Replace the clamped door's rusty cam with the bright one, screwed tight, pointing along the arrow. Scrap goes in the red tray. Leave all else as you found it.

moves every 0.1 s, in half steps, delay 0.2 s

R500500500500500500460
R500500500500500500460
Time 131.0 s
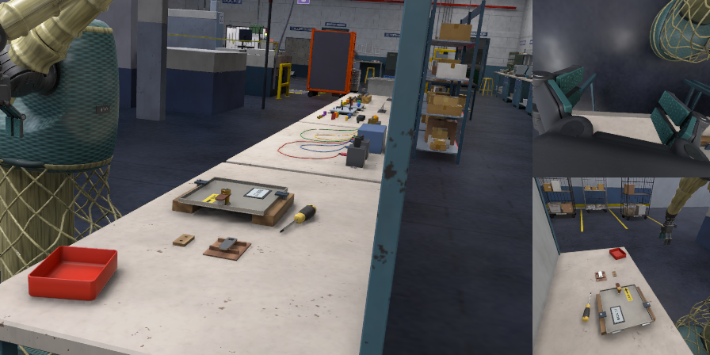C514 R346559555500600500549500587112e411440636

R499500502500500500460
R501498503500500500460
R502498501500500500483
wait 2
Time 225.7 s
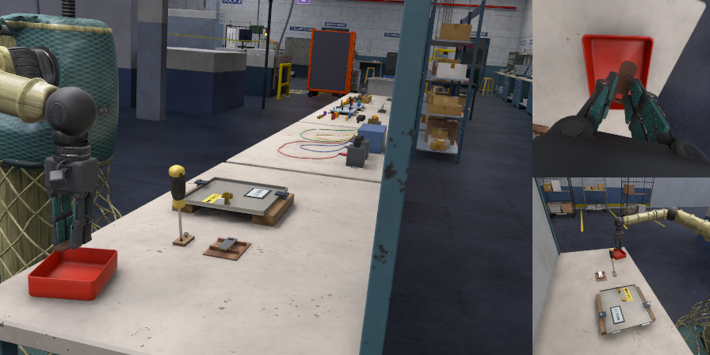C514 R417586486500600500404500528024e305513528

hold
hold
hold
hold
R504518500
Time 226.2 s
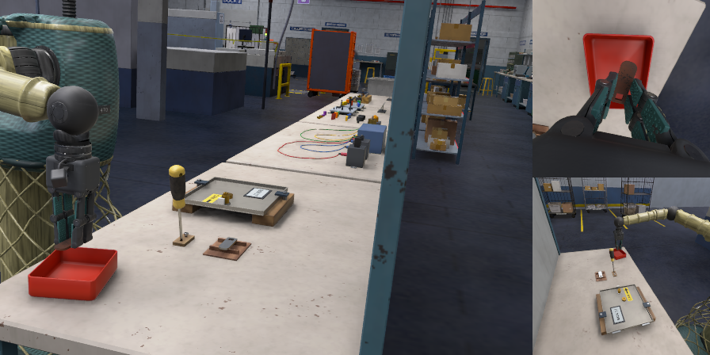C514 R417586486500600500404500528024e305513528

R506536501
R509552500
R510558498
R507554499
R502542501e505518498
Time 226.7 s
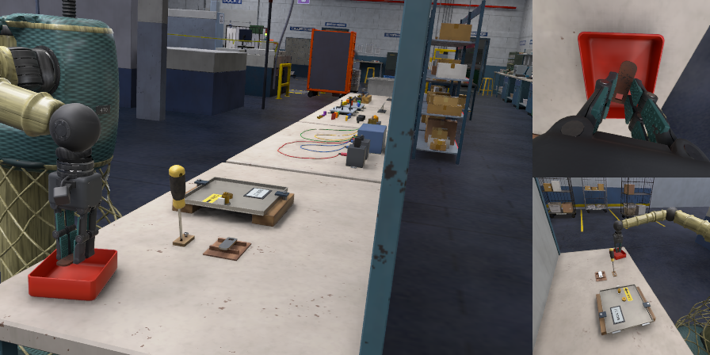C514 R419597486500600500404500529024e308515527

R499526502
R499514502500500500513
hold
R501500503
hold
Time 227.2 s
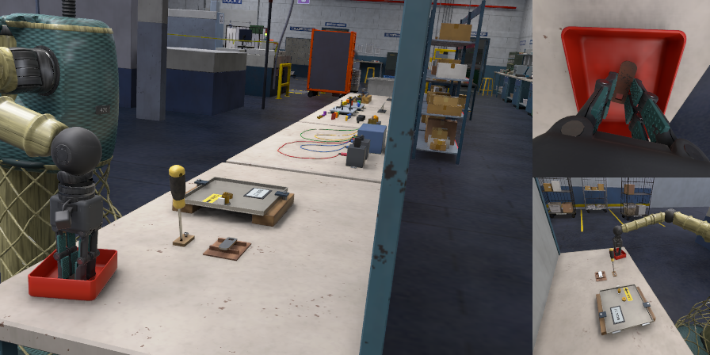C514 R419604486500600500404500529038e310517527

hold
hold
R501476503
R503448503
R517424510
R533412519
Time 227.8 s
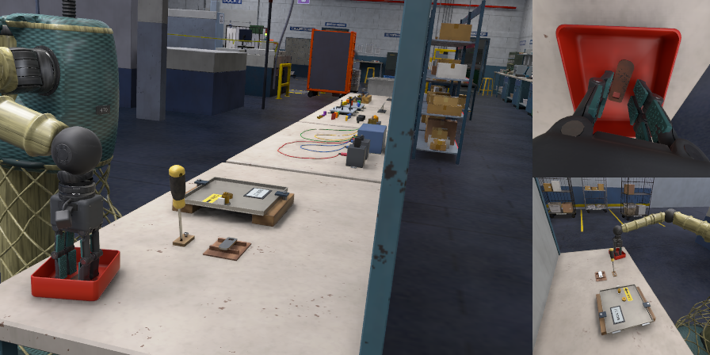C514 R419601486500600500404500529037e309516527

R557418530e536472503
R574430540500500500500e554478502
R587452546e568480505
R592472548e578482507
R596486550e585482510
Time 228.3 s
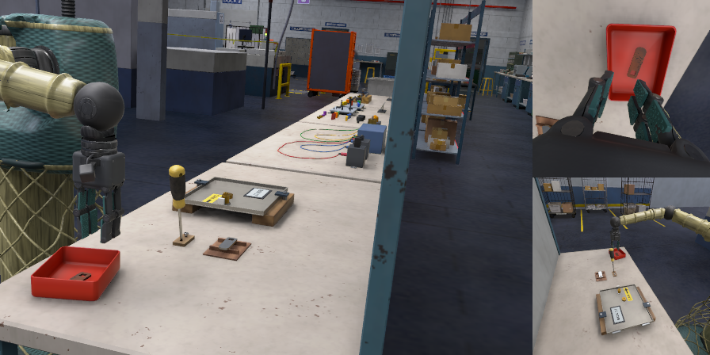C514 R433581493500600500404500529037e320509528

R597494548e586488513
R598494551e587494515
R595494552
R594494560
R588498568
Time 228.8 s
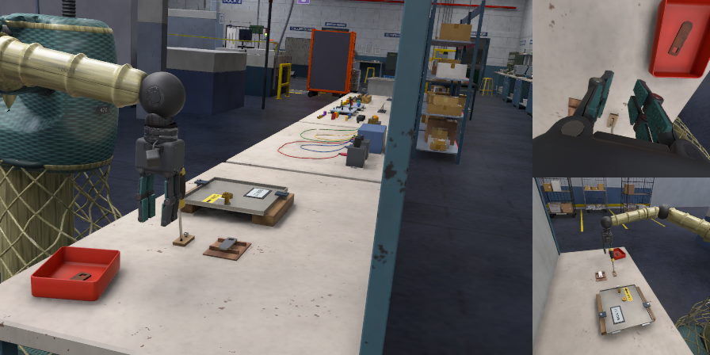C514 R459578505499600500404499529037e344506531

R574504580e563500520
R562510587e552506517
R550522588
R544536588500500500504
R533558572e538518513
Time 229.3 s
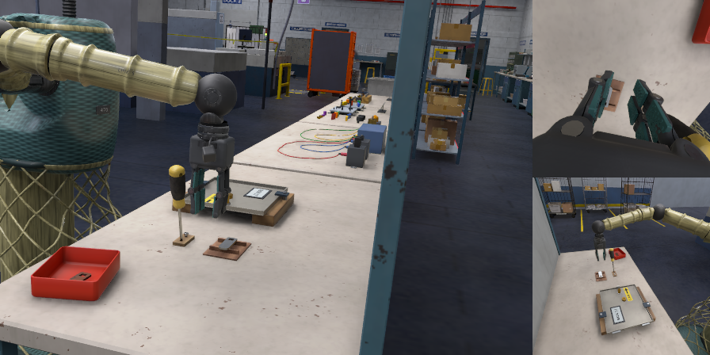C514 R480579526500600500404500529037e362505537

R522572547501500498506e528532506
R511568525e519532502
R504550511e511522500
R501526507e504512500
Re500502500
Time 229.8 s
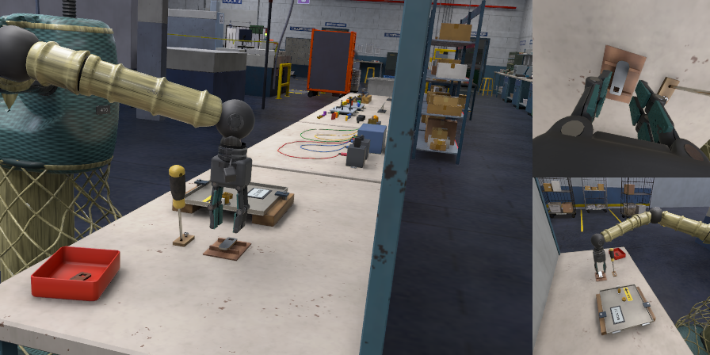C514 R486595539500600500404499529043e369510539

hold
hold
hold
R501500503
R505504502
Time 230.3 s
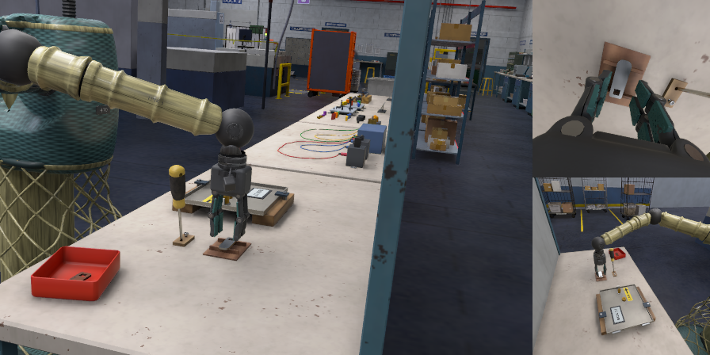C514 R487597540500600500404500529043e370511539

R505506502500500500497
R505508502
R504508502
R502508501
R502508501498500499497
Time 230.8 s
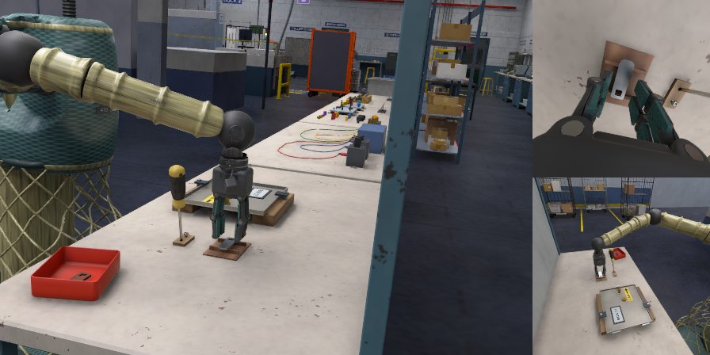C514 R488599540500600500404500529040e371512539

R502510501
R499510502
R499508502
R500506500
R500498500
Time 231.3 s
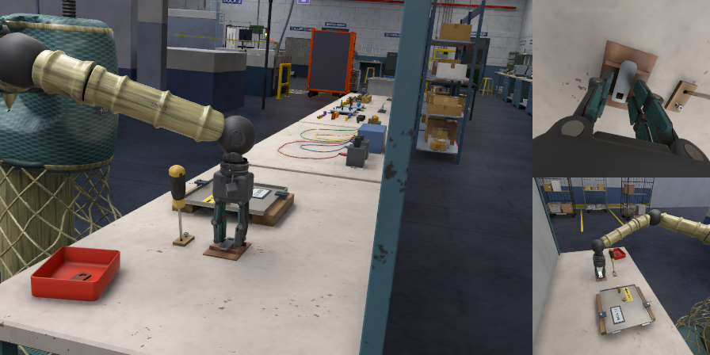C514 R488601540500600500404500529037e371512539

R500498500500500500497
hold
R499500502
hold
hold
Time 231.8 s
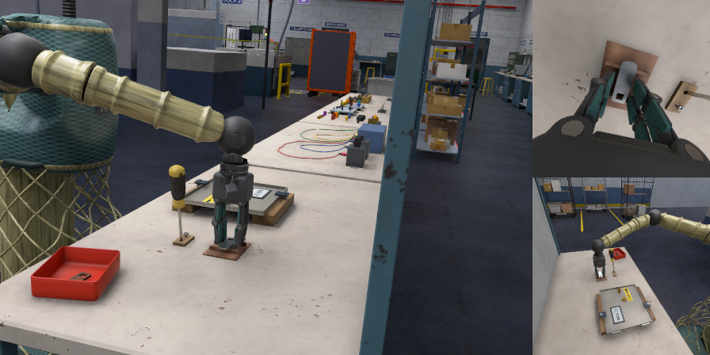C514 R488601540501600500404501529034e371512539

R500500500499500502467
hold
R501500503
hold
hold
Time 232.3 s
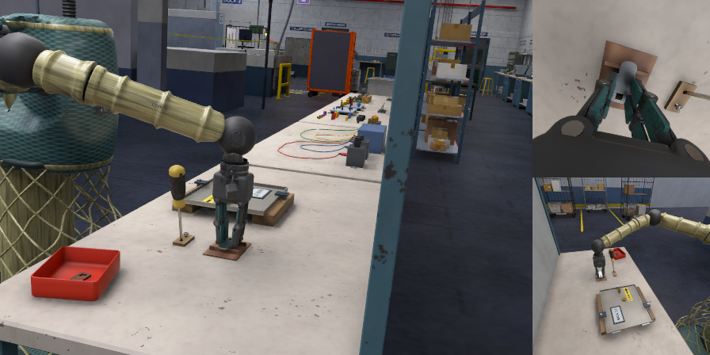C514 R488601540500600500404500529024e372512540

hold
R500480504
R499460513
R495448535
R490446557e487472499
R489448578e491474500
